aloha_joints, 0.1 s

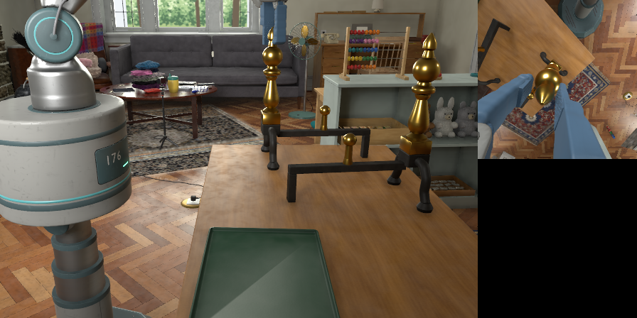R joints -35 23 94 0 63 -8, 483 318 346, 0 0 -100, -69 72 0, 43. Torso joints 247. Base. Camera 765 -894 439, -28 90 -34, 96 29 0
[-0.613, 0.407, 1.632, -0.004, 1.097, -0.148, 0.47, 0.247, 0.000, 0.000, 0.000]

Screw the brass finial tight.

[-0.606, 0.392, 1.654, -0.003, 1.094, -0.600, 0.47, 0.247, 0.000, 0.000, 0.000]
